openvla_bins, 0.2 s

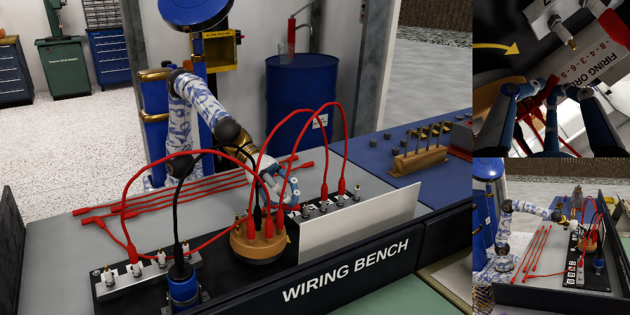R 130 110 844, 61 71 -36, 50 -69 -52, 9, tips 0 -18 147, 2 8 141, -9 6 143. Base. Camera 592, -4 -89 -45

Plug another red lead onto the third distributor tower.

126 121 125 117 115 148 39 128 128 128 129 128 129 127 127 129 128 128 128
